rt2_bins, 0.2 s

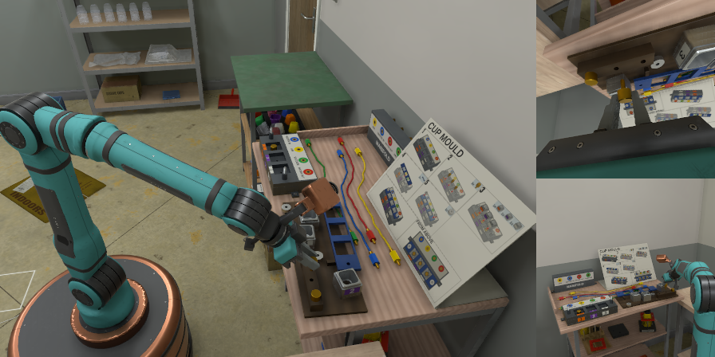R 747 -116 962, 66 12 -74, -17 99 1, 22. Camera 706 -725 1671, -8 79 -61, 99 10 0

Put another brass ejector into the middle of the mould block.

0 120 158 146 128 128 130 255
